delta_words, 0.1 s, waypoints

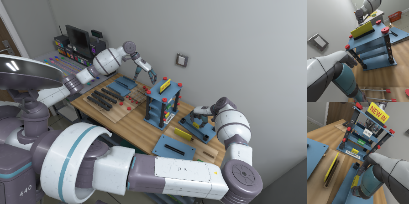R 331 814 703, 1 100 0, -68 1 73, 26, tips 22 26 153, 22 88 155, 9 56 79. L -31 688 992, -1 100 0, -97 -1 23, 119, tips 21 14 152, 30 -130 154, 6 -130 154. Base. Camera 890, 3 67 74, 100 -5 0

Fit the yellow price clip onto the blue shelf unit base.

R left 1 down 9 near 1 cw 1 close 15t501516497i502485497m500500500 L left 1 tipaway 0 B500500500
